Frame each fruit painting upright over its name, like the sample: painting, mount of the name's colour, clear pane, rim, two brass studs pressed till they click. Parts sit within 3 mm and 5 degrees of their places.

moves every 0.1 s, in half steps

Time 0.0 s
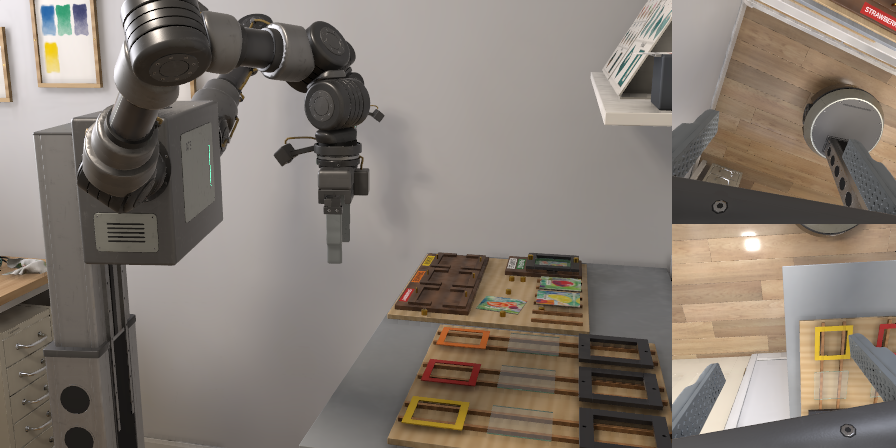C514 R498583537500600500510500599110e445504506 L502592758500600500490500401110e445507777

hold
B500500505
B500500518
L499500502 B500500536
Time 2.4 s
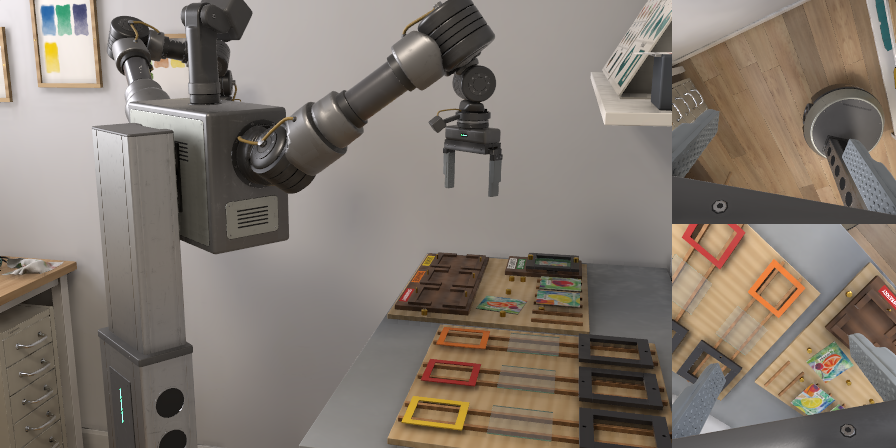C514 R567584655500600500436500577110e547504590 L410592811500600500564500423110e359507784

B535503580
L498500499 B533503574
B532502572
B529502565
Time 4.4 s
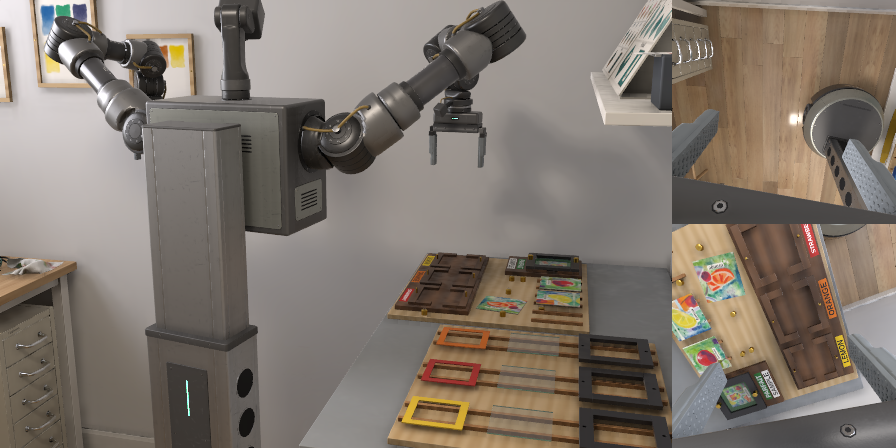C514 R570584731500600500409500541108e579504670 L364592814500600500589500455110e326507768

R515528481500450500500
R517534477500438500500
R518538474500430500500e515518481
R518538474500430500500e513518480
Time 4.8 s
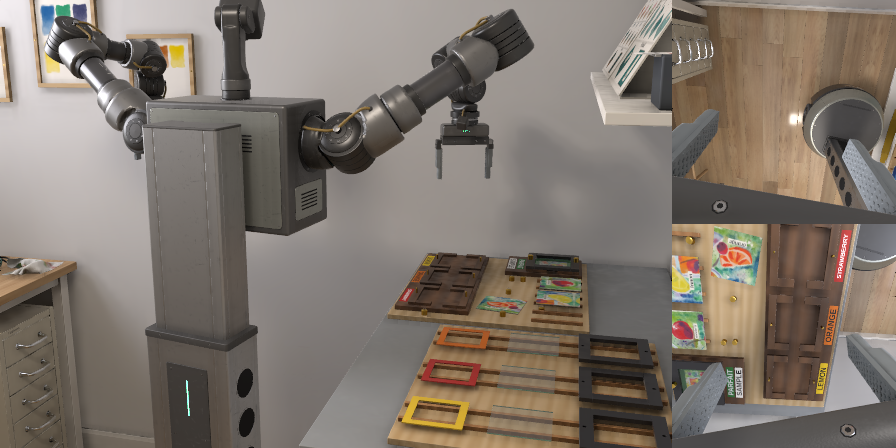C514 R574591727500600500400500499106e583509667 L365591814500600500589500455110e326506768

R518536475500430500500e514520478
R518536474500428500500e516524479
R520538475500428500500e520534479
R520538475500430500500e524544481
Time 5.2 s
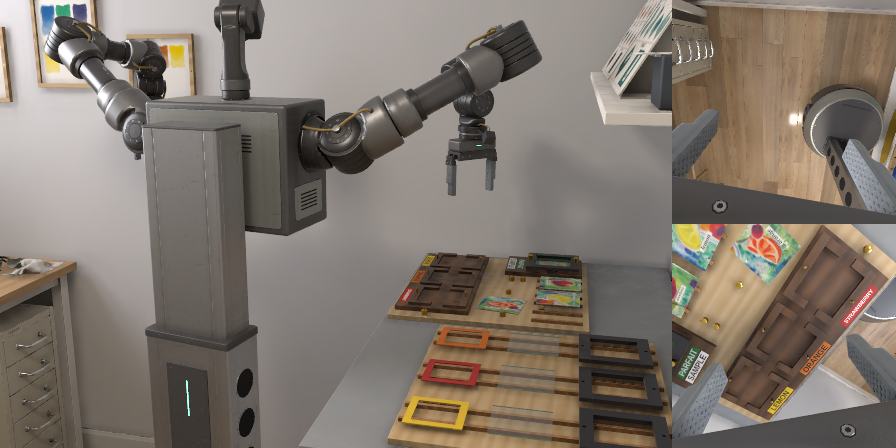C514 R577599721500600500414500449106e586514662 L364592814500600500589500455110e326507768

R520538475500430500500e520540479
R518538475500430500500e514528478
R518538474500428500500e511526479
R518536475501430498500e511526479
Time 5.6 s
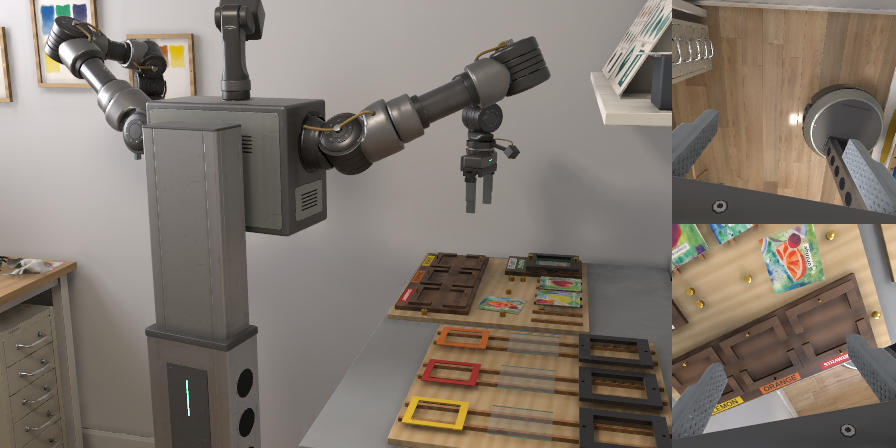C514 R582608715500600500457500410106e590521657 L365591814500600500589500455110e326507767

R518536475501430498500e515536476
R518538474500428500500e516542474
R518538474500428500500e513540475
R520538475500430500500e509532478
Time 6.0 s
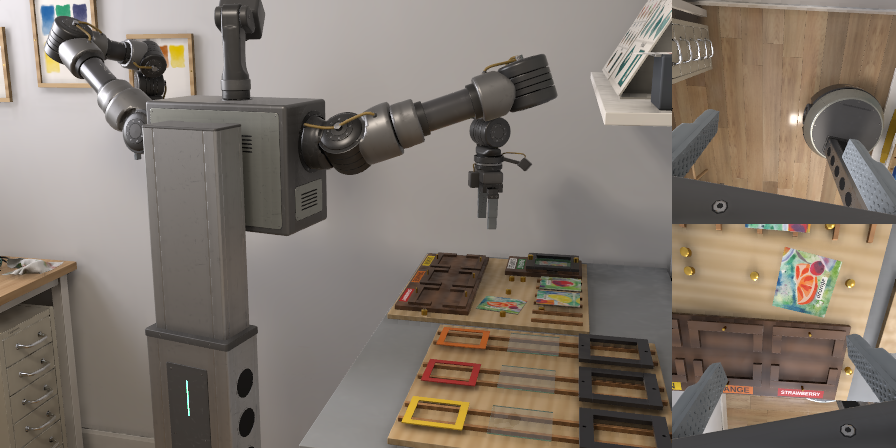C514 R586615710500600500502500400106e593529652 L365591814500600500589500455110e326507768

R518538474500430500500
R518536475500428500500e510542473
R518536475501428498500
R518538474500430500500
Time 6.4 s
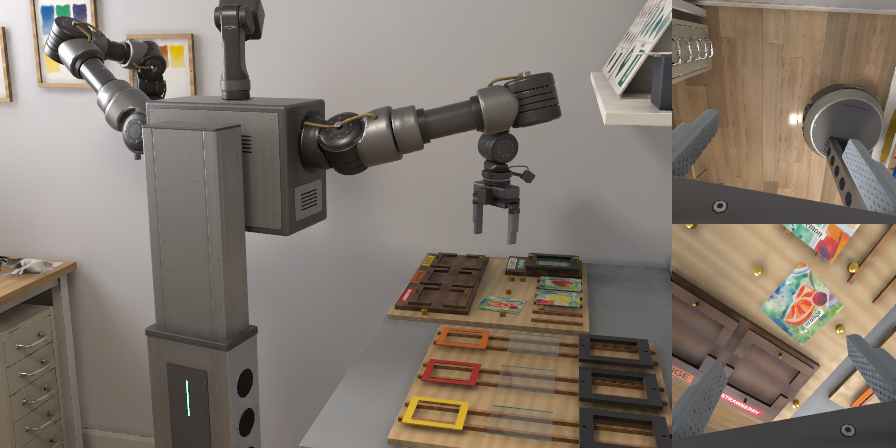C514 R590623705500600500552500415106e595538647 L364592814500600500589500455110e326507768

R520538475500430500500e505540478
R519536476500432500500
R516530479500442500500
R510520485501458498500
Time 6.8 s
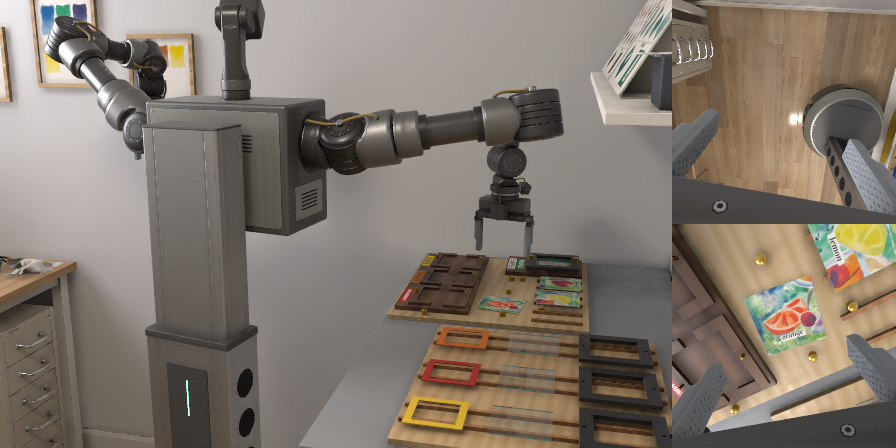C514 R594632699500600500588500452106e595545642 L365591814500600500589500455110e326506768

R505512491501476498500
hold
hold
hold
R499502502 L500504500
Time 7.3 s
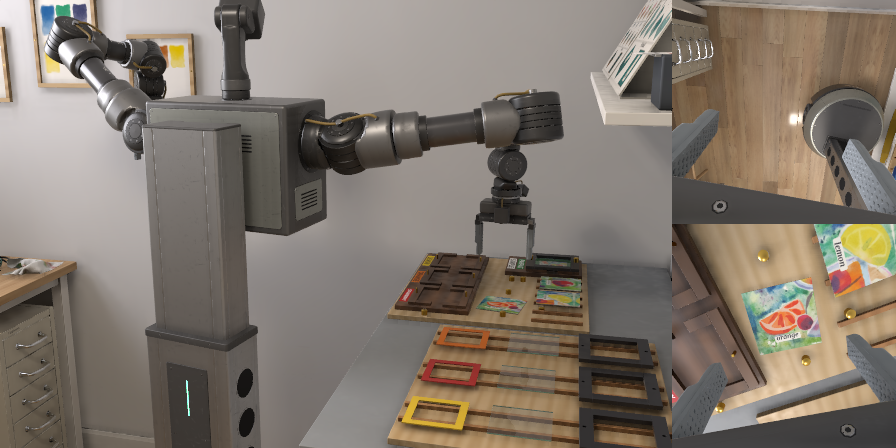C514 R594633699500600500591500458106e595546641 L365592814500600500589500455110e326507768

R500516500e500520500 L500516500e500516500
R500532500e500538500 L500534500e500534500
R500546500e500546500 L500546500e499546502
R500552500e501544503 L500552500e498548504
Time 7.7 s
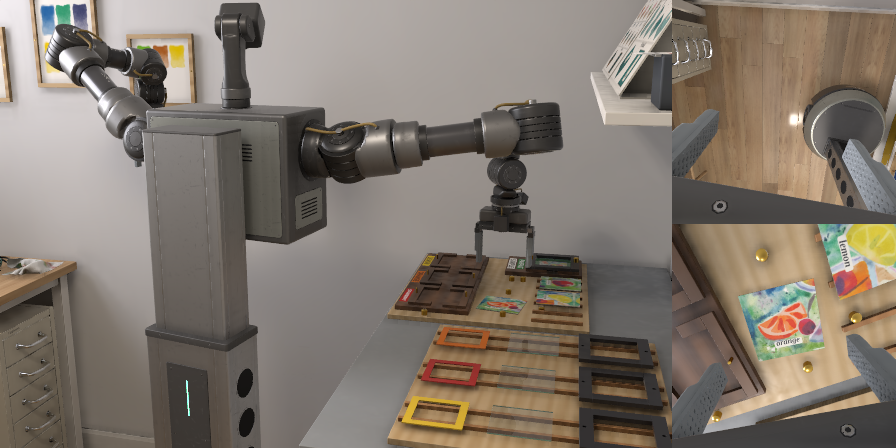C514 R594639699500600500591500458106e595552641 L365598814500600500589500455110e326513768

R500548500e501542503 L500548500e499544502
R500542500e500542500 L500540500e500540500
R500538500e500540500 L500536500e501538498
R501536498e498540499 L500536500e501538498
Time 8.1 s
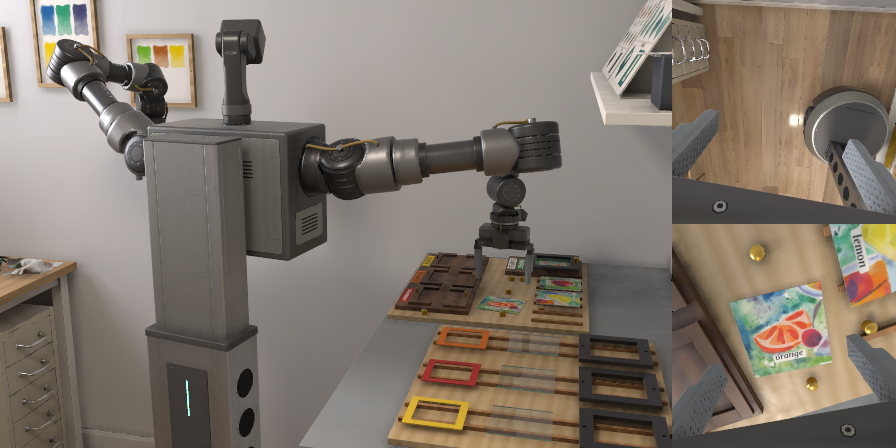C514 R594649699500600500591500458106e595561642 L365608814500600500589500455110e326522768

R500528500e499538497 L500530500e502536496
Re499522497 Le502520496
R498502499
hold
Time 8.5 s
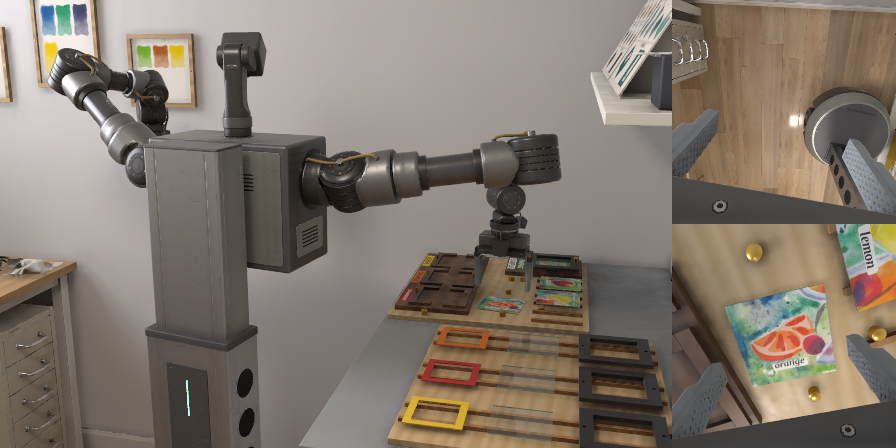C514 R594652699500600500591500458106e595566641 L365611814500600500589500455110e326526767

hold
hold
R500530500
R500556500499500502500e505522512
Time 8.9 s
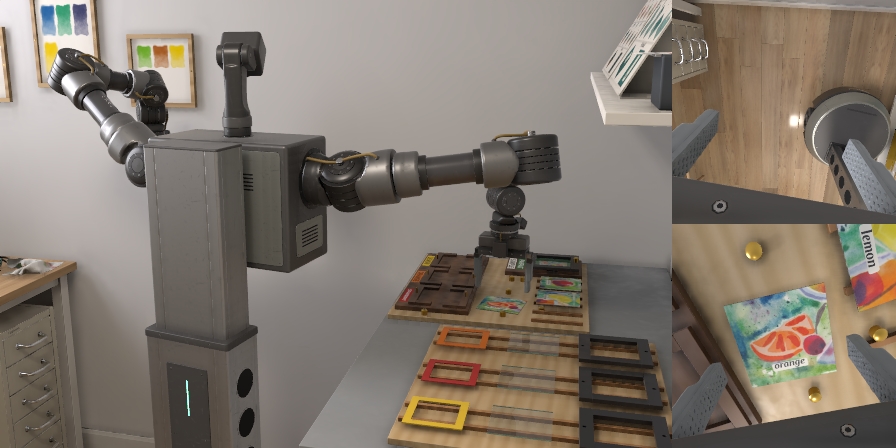C514 R594654699500600500591500458106e595567641 L364611814500600500589500455110e326526768

R500556500e505530512
R502536501e504526502
R500518500
R498506499
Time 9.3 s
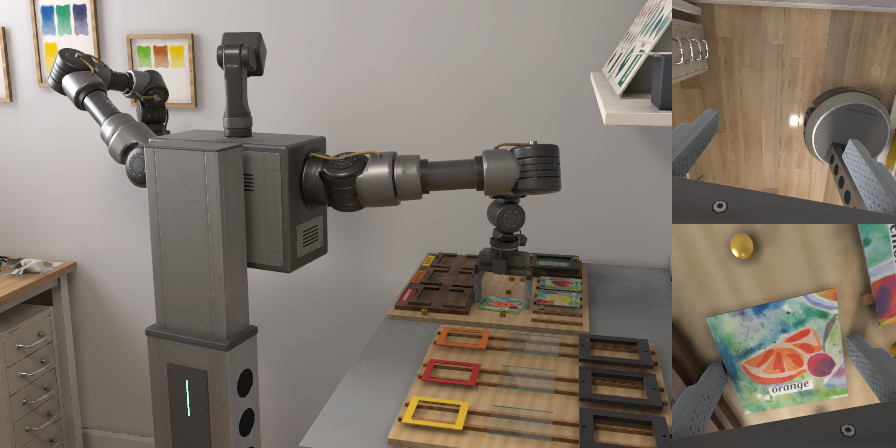C514 R594663699499600499591500458106e596572643 L365611814500600500589500455110e326527768

hold
R500504500
hold
R500504500500502500490
hold
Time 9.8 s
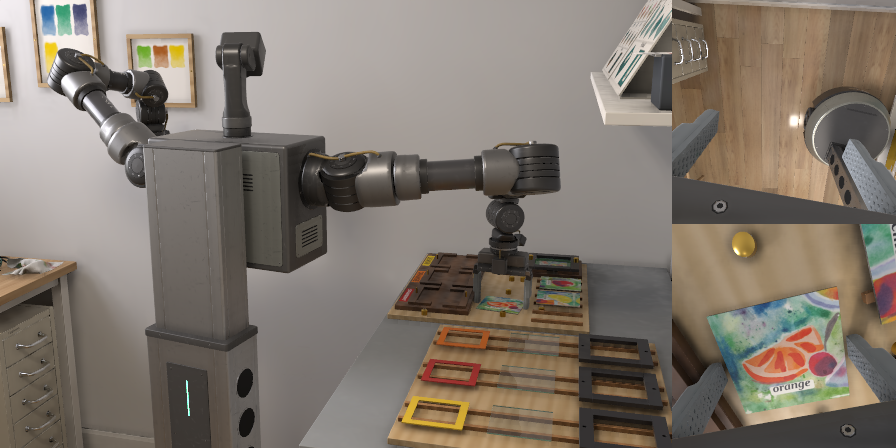C514 R594663699500600500591500458101e596572643 L364611814500600500589500455110e326527768

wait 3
R501504498500500500496
hold
hold
R501476498
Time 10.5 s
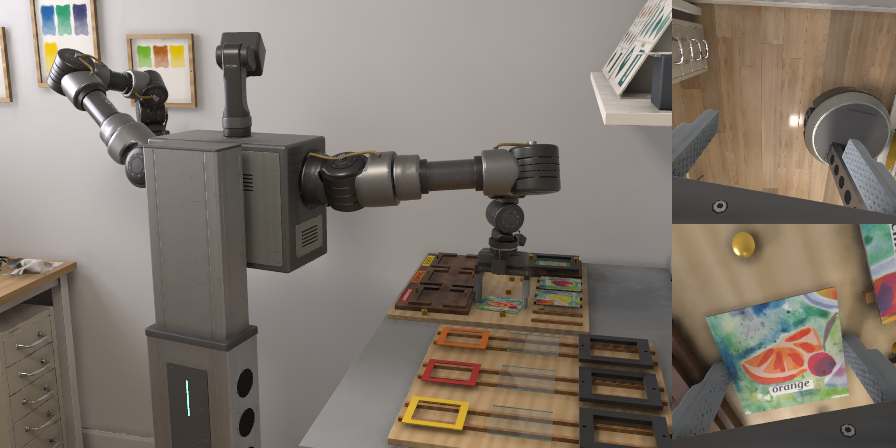C514 R594663699500600500590500457099e596572643 L364612814500600500589500455110e326527768

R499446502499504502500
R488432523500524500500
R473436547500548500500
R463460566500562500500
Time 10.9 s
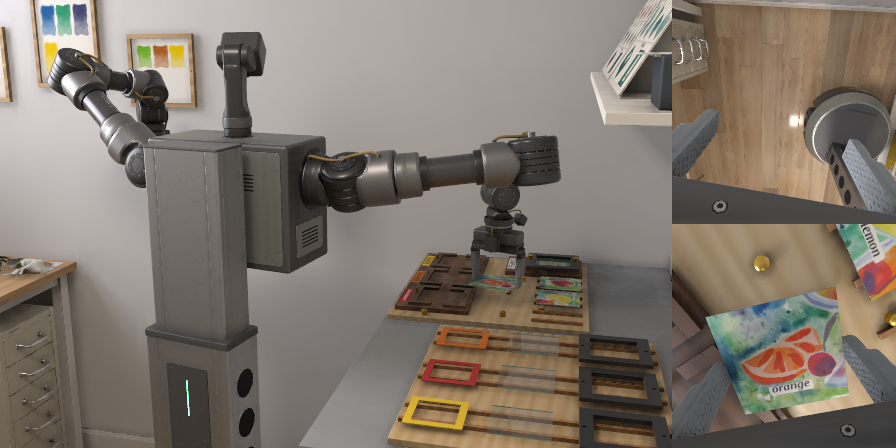C514 R590649705500600501578501437099e596568645 L365611814500600500589500455110e326527768

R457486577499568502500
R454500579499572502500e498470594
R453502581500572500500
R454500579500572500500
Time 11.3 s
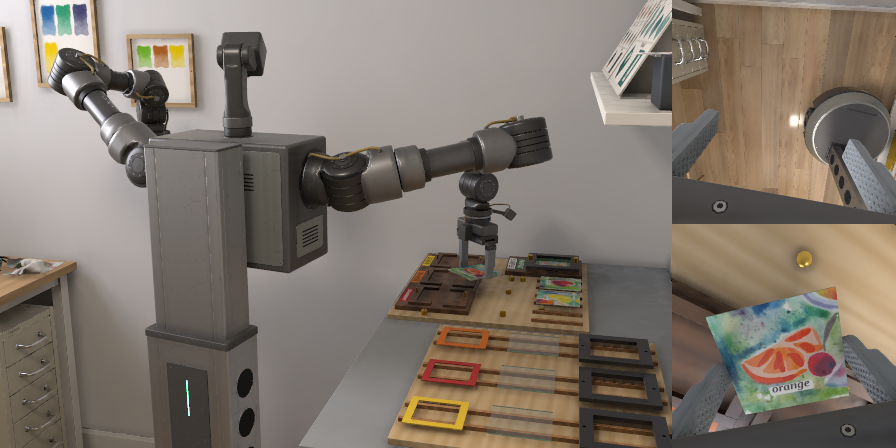C514 R581649722500600500536500407099e596561665 L365611814500600500589500455110e326526768

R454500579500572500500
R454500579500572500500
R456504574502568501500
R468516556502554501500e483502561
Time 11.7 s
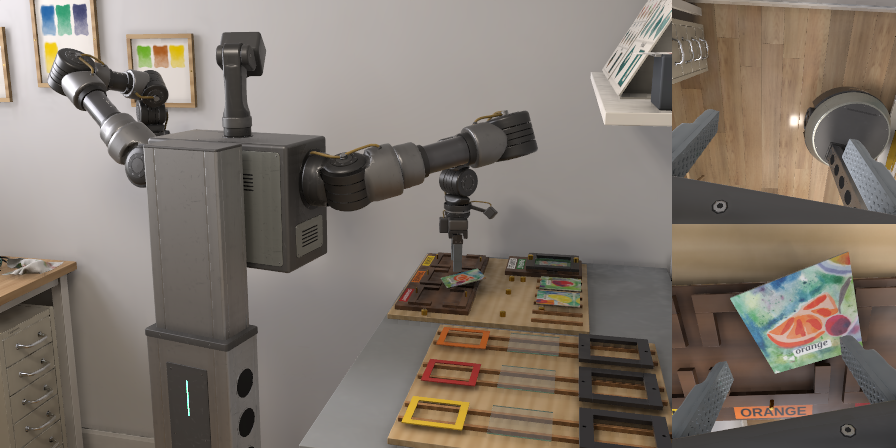C514 R571650739500600500486500401095e593560684 L364612814500600500589500455110e326527768

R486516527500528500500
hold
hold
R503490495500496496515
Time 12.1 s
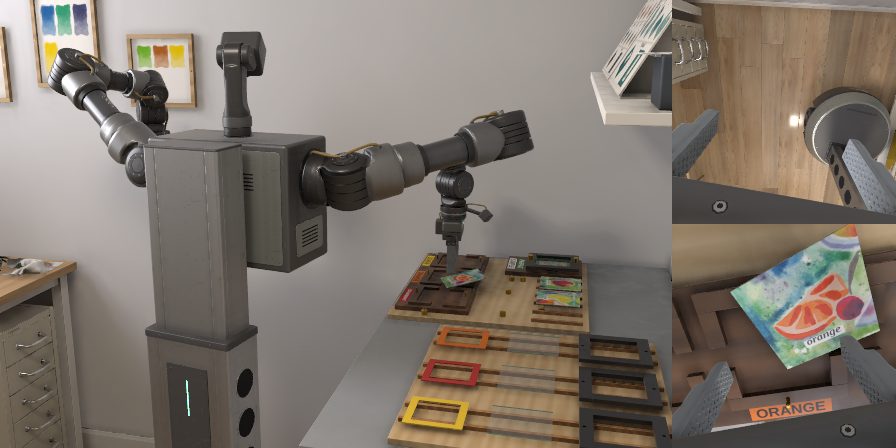C514 R570651740500600500479500402095e591560688 L365611814500600500589500455110e326526768

R506482489498490490500
R510482481497482485500e491470504
R517488473494478481500e488464505
R519490469492478480500e490470506
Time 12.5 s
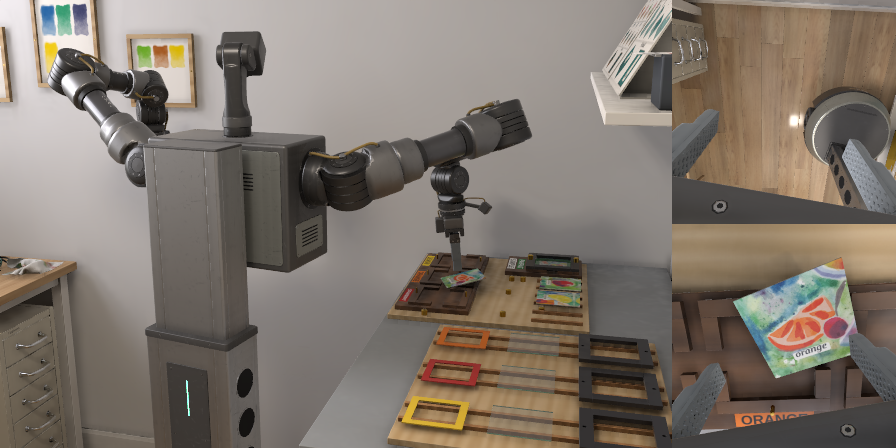C514 R572648737510599498490499401110e590555689 L364612814500600500589500455110e326526768

R517492468492478480500
R513494475495482484500
R512498481495486488500
R507498490497492494500
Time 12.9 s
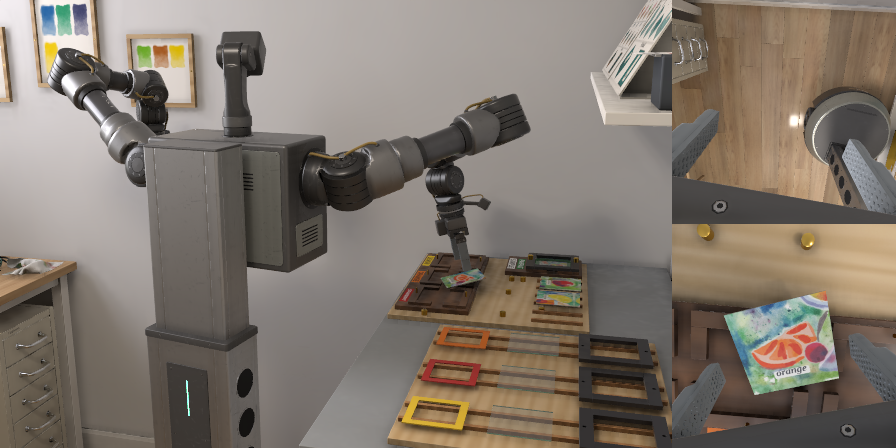C514 R575647731522597496503495400110e589552689 L365611814500600500589500455110e326526768

hold
hold
hold
R497528501
R496552500501502498500
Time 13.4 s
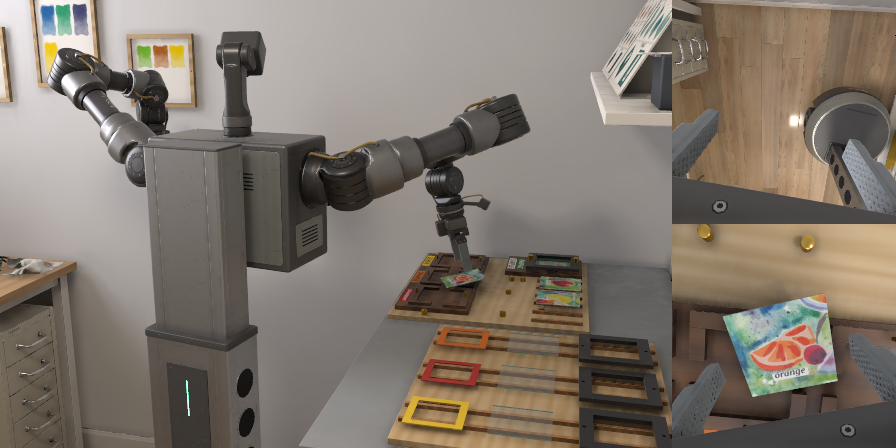C514 R576647731523597496504495400110e589553690 L365611814500600500589500455110e326526768

R498548499
R502528501500500500500
R503514499
hold
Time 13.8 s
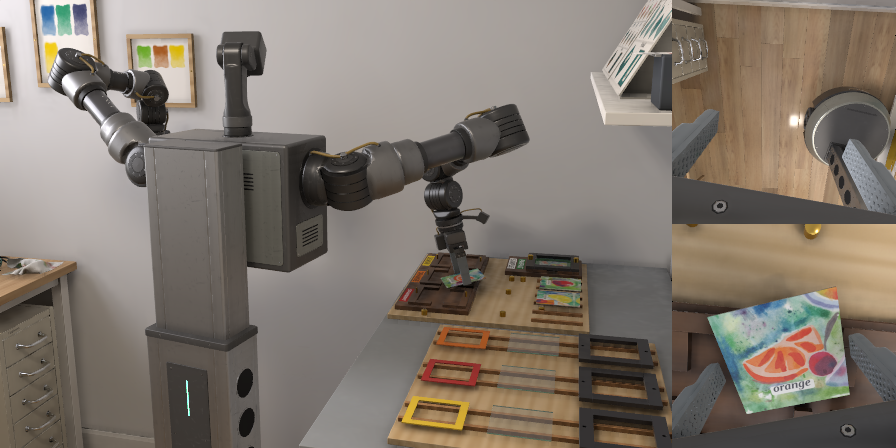C514 R576656731524597495504494400110e589558692 L365611814500600500589500455110e326526768

hold
R500500500500500500486
hold
hold
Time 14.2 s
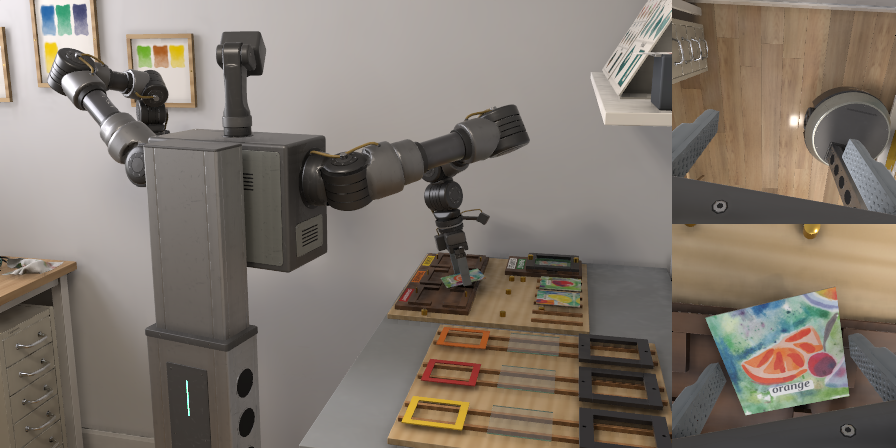C514 R576657731524597496504494400103e589558692 L365611814500600500589500455110e326526768

hold
hold
hold
R496480503503504504496
R494460506505510507500
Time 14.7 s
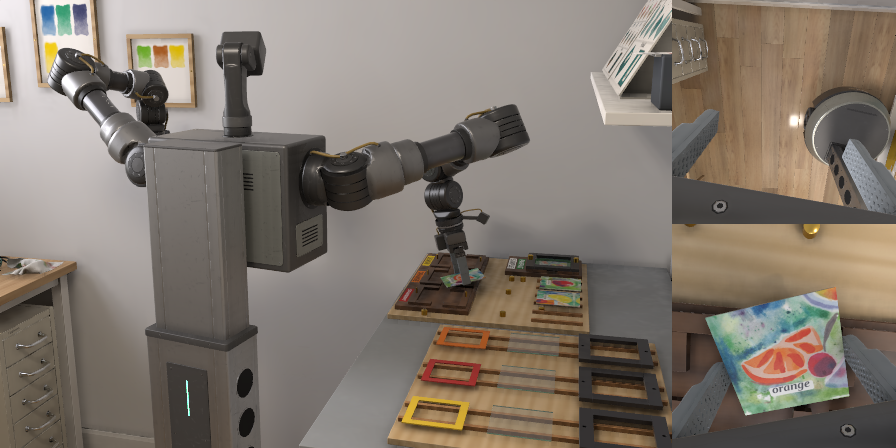C514 R575656731523597496504495400099e589558691 L365611814500600500589500455110e326526768

R487460520507518513500e499476484
R480474533506526519500e497484496
R478490542507530522500
R478506542507530522500
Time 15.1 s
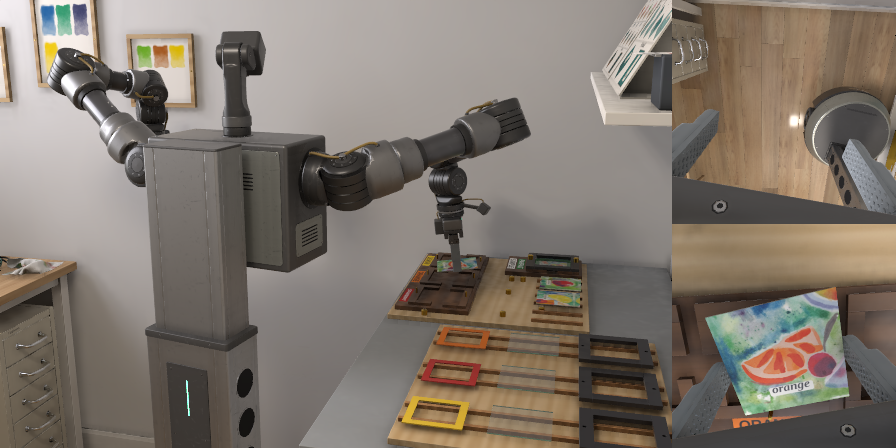C514 R572649737510599498486499401099e589555690 L364611814500600500589500455110e326526768

R483522532507524517500
R490528519504516514500
R494520506503510508500
hold
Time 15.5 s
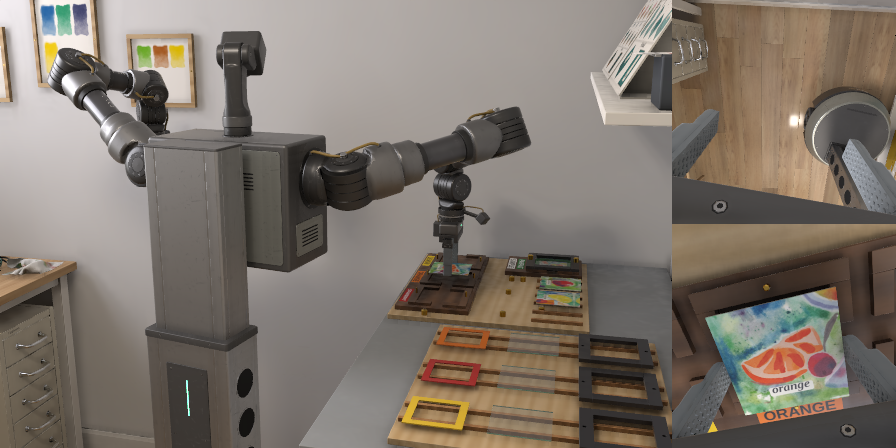C514 R569654742500600500472500404099e590559691 L365611814500600500589500455110e326526768

hold
hold
R500512504506500501500
R499524506510500503500
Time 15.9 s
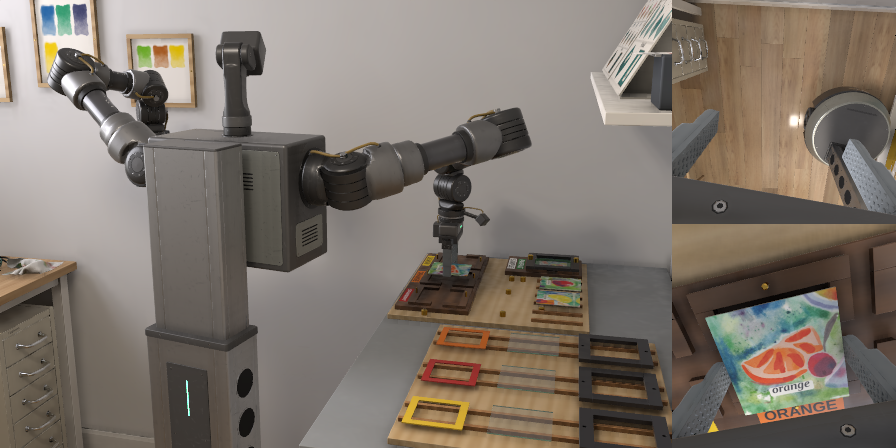C514 R569655742500600502472502404099e591560690 L364612814500600500589500455110e326526768

R501522503507500504500
R502510501
R503504499
R503502499
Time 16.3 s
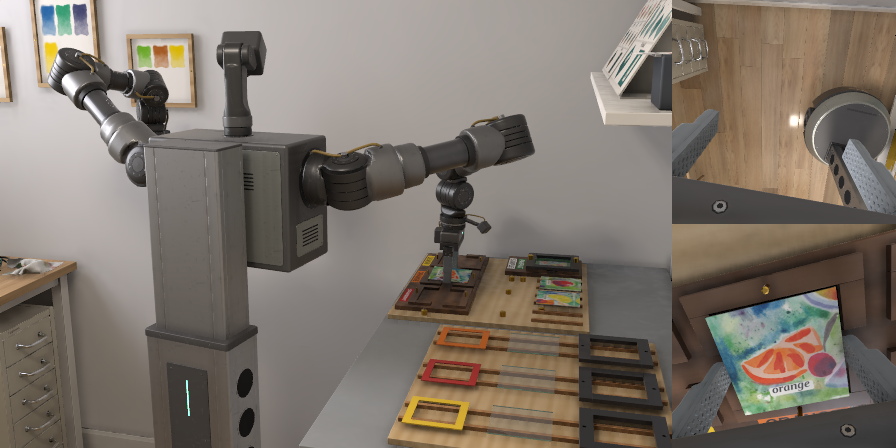C514 R569658743498600505472504404099e592563688 L365611814500600500589500455110e326526768

R503502499499500497500
R501500498498500495500
R499500497498500495500
R497502496
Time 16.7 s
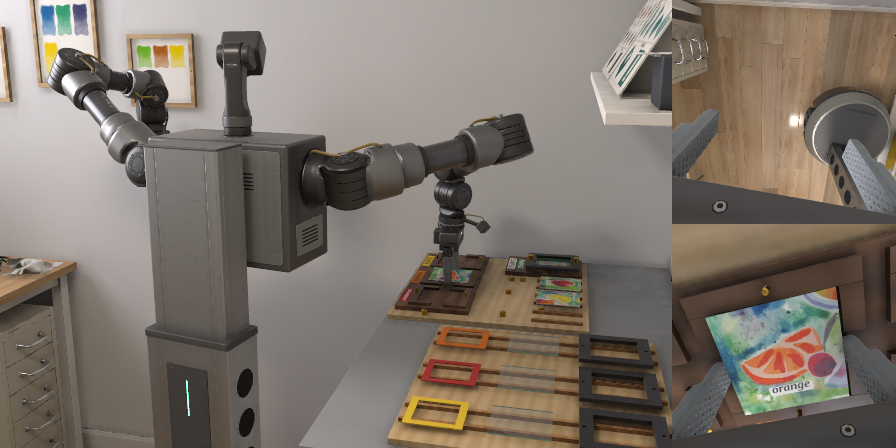C514 R569658743501600504472504404099e591563689 L365611814500600500589500455110e326526768

R499504497496500500500
R499506497493500501500
R500508500
R499510502497500501500
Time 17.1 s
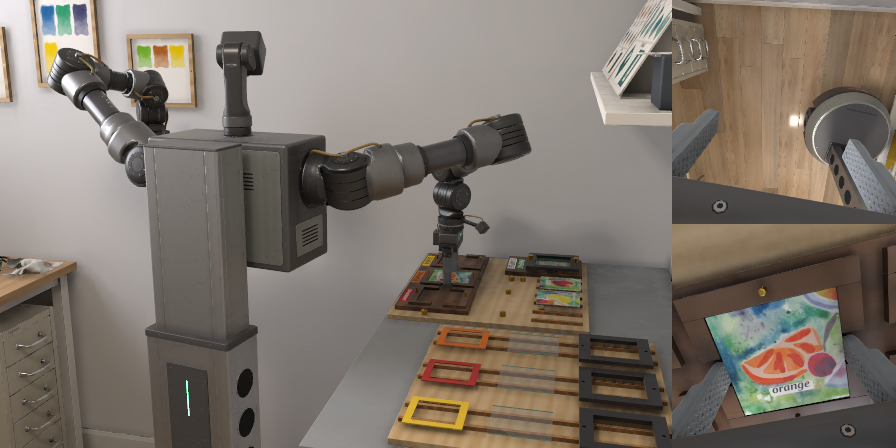C514 R569659742501600501472501404099e591563692 L365611814500600500589500455110e326526768

hold
hold
R501502498500500500500
hold
R500502500500500500510
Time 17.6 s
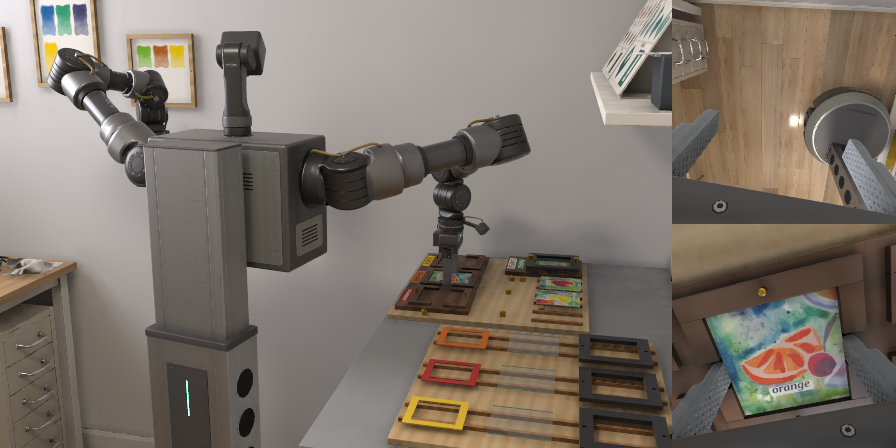C514 R569660742500600500472500404099e590563692 L364611814500600500589500455110e326526768

R500502500500500500508
hold
hold
hold
hold
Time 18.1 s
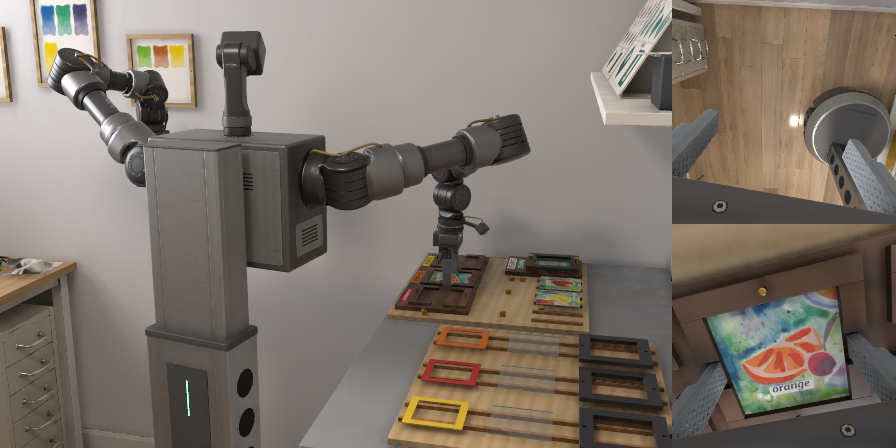C514 R569660742500600500472500404107e590563692 L364611814500600500589500455110e326526768

R501478498
R505454496
R528444481e503462463
R556452462500500500503
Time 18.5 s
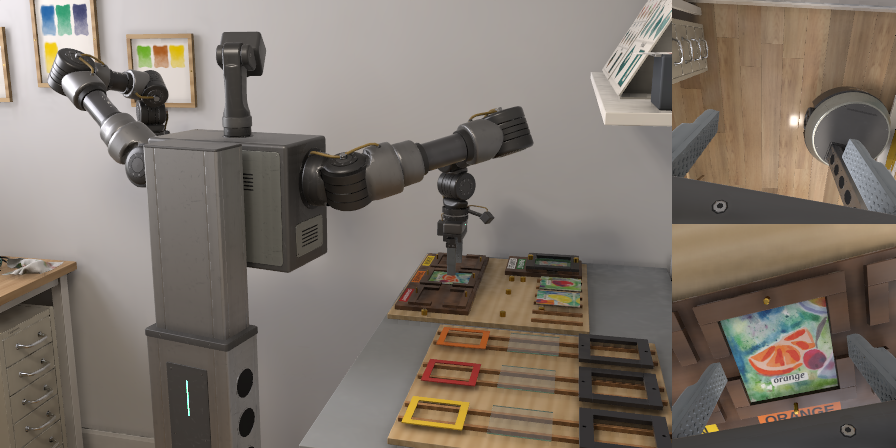C514 R573651740500600500472500404107e591559688 L364612814500600500589500455110e326526768

R578472446
R590492441
R595500439
R594500439
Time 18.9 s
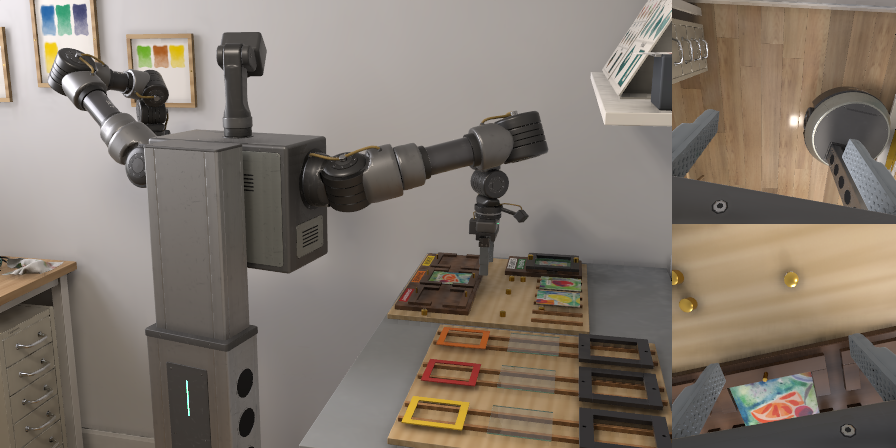C514 R590649729500600500472500404110e595559672 L365611814500600500589500455110e326527767

R592500438e509508437
R592498438e505506448
R594500439e504512450
R594502439e502510458
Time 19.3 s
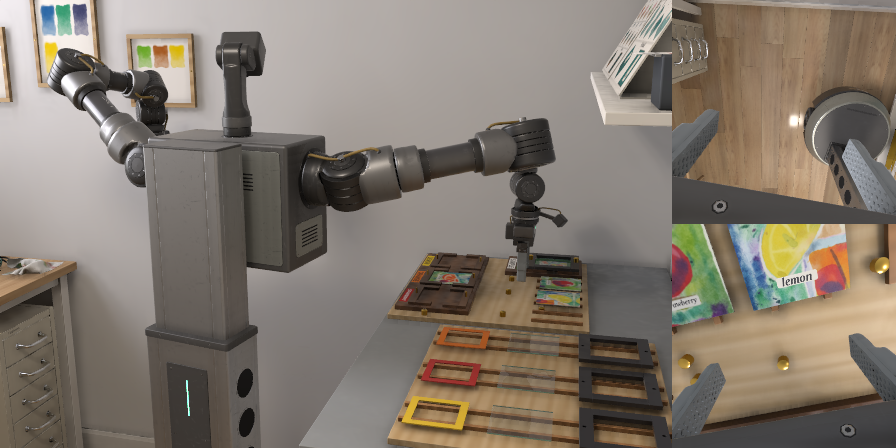C514 R612649714499600500472500404110e596562659 L364612814500600500589500455110e326527768

R593506440
R586510444
R561526458
R534538478
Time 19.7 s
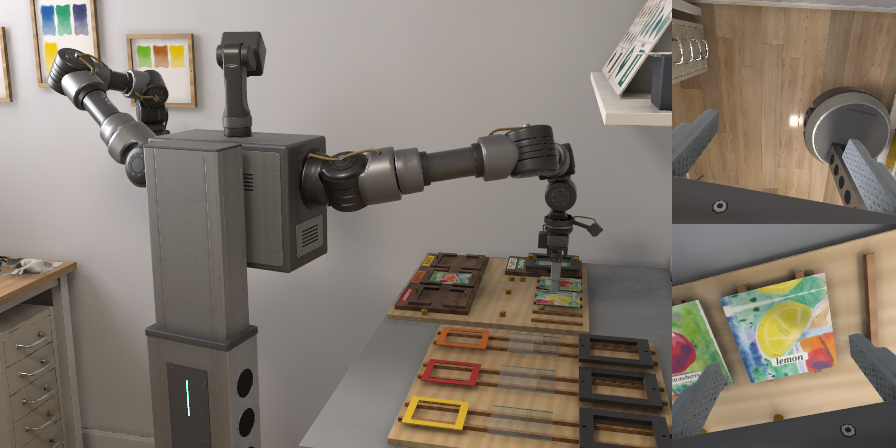C514 R627652704499600500472500404110e597564654 L365611814500600500589500455110e326526768

R515530492
hold
R499500502
hold
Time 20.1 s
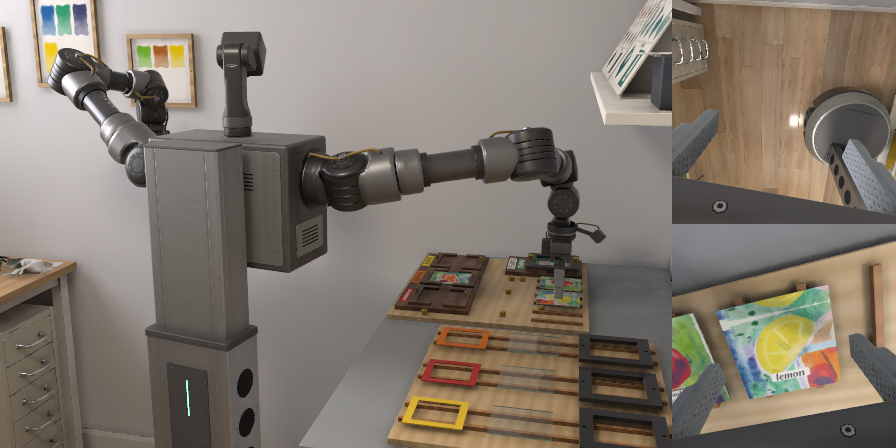C514 R629656703500600500472500404110e597566655 L365611814500600500589500455110e326526768

hold
hold
R500514500e502516496
R499526502e504528497
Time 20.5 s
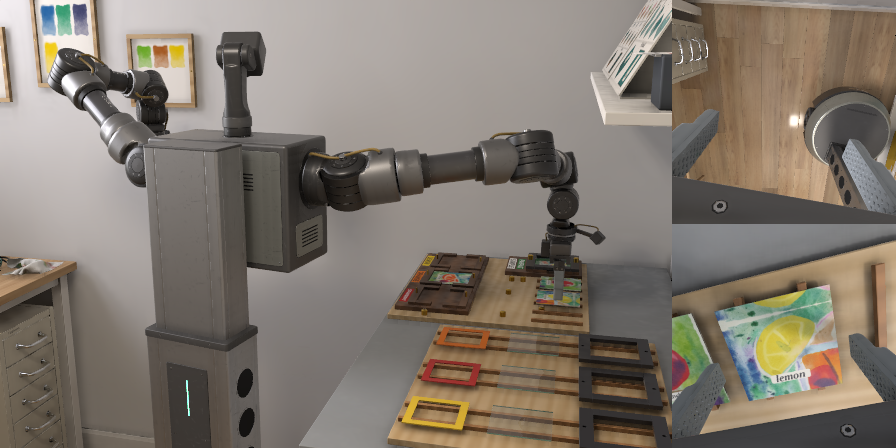C514 R629657703500600500472500404110e597567655 L364611814500600500589500455110e326526768

R500526500e503522499
R500518500e501510498
R500512500e500502500
hold
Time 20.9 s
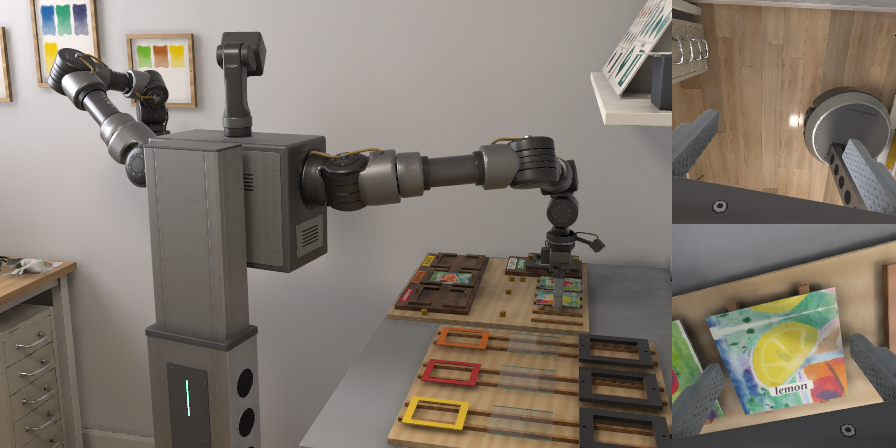C514 R629661703500600500472500404110e597570655 L365611814500600500589500455110e326527768

hold
hold
R500500500500500500486
hold
hold
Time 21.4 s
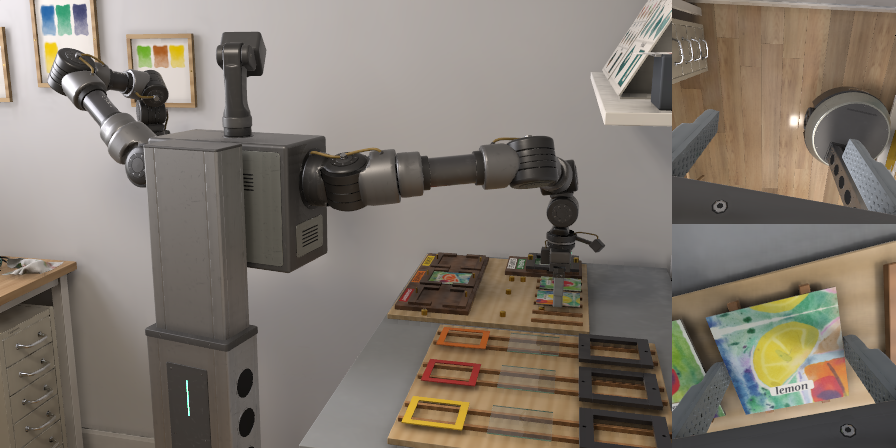C514 R629661703500600500472500404099e597570655 L365611814500600500589500455110e326526768

hold
hold
R500500500500500500496
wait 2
R497478501
R494456506
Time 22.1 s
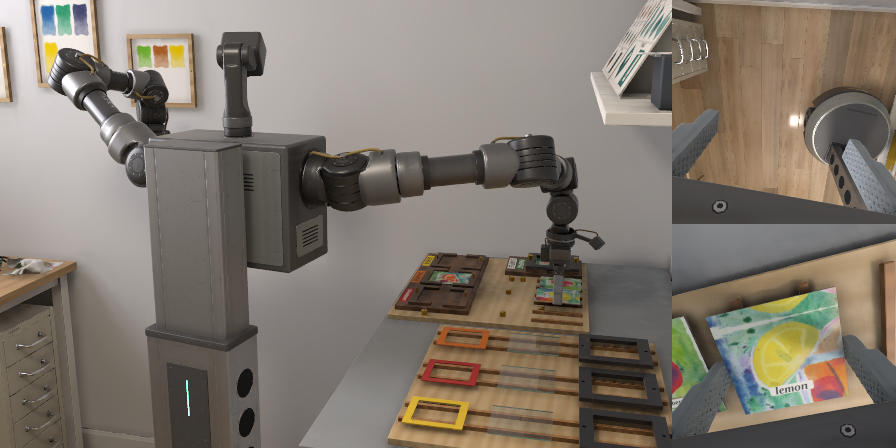C514 R629660703500600500472500404099e597570655 L365611814500600500589500455110e326527768

R482442529
R465444554
R451464576
R446488585
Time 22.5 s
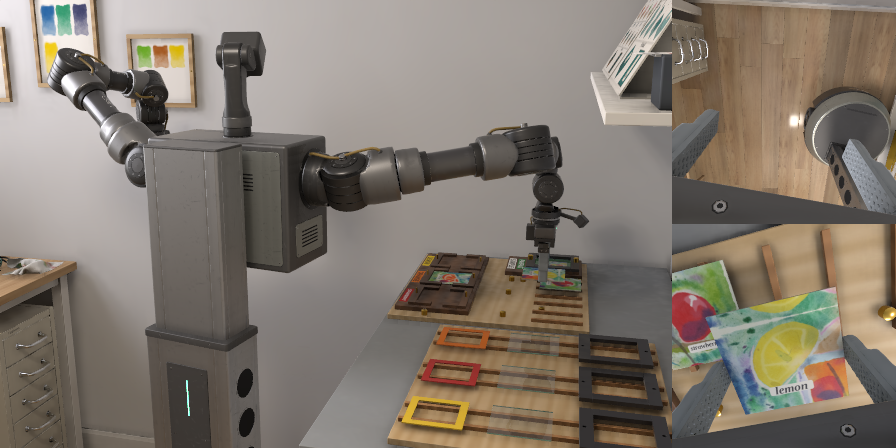C514 R620649716501600500472500404099e597565660 L364611814500600500589500455110e326526768

R444500588
R444502588e490486570
R443500587
R443498587
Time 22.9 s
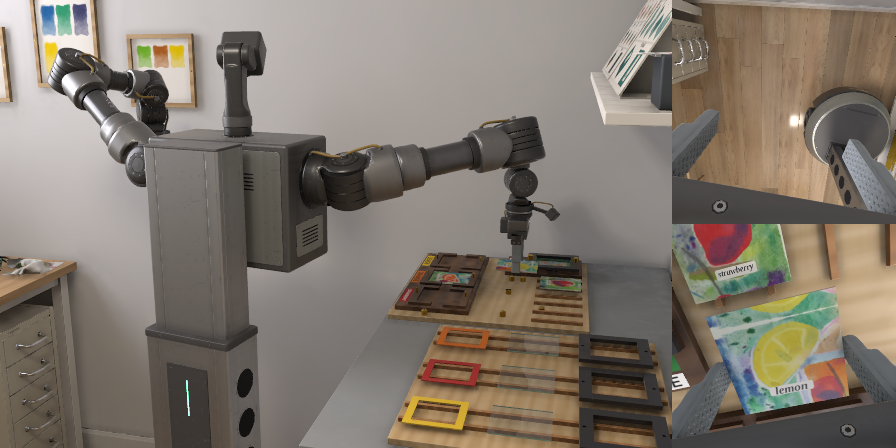C514 R608649735500600500472500404099e595562676 L365611814500600500589500455110e326526768

R442498589
R443500590
R444500588
R443500587
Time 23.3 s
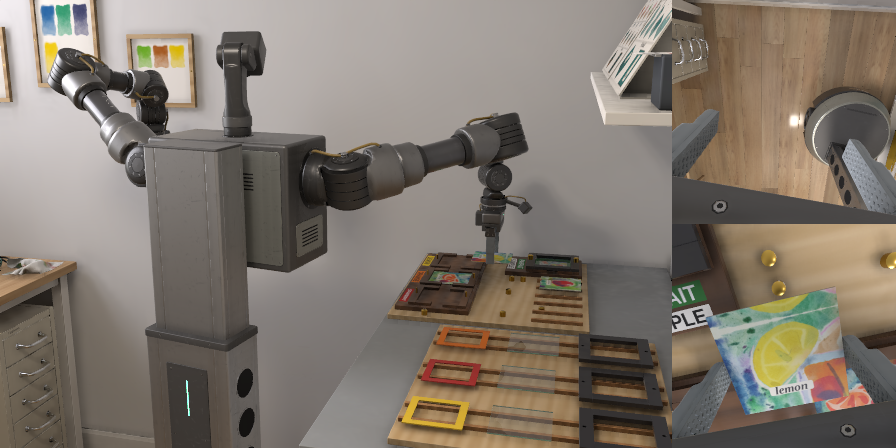C514 R598649752500600500472500404099e590562694 L365611814500600500589500455110e326526768

R444500586e460494581
R444500586
R444498588
R447504583
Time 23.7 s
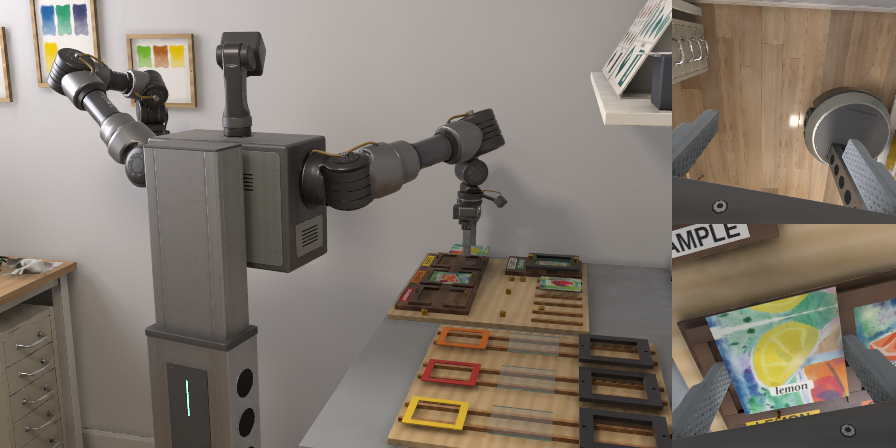C514 R584649773500600500472500404099e580562712 L364611814500600500589500455110e326526768

R461518561
R477530535
R493522512
R501506503
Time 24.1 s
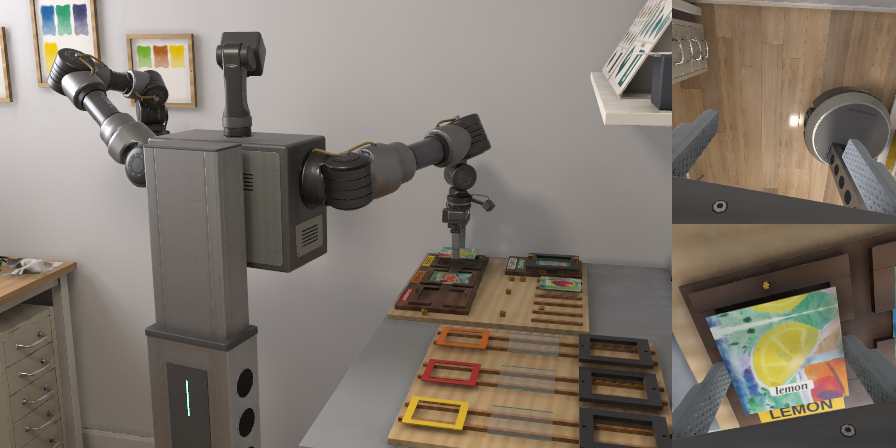C514 R580653779500600500472500404099e573566721 L364612814500600500589500455110e326526768

R501500498
hold
R500502500
R499514502505500503500
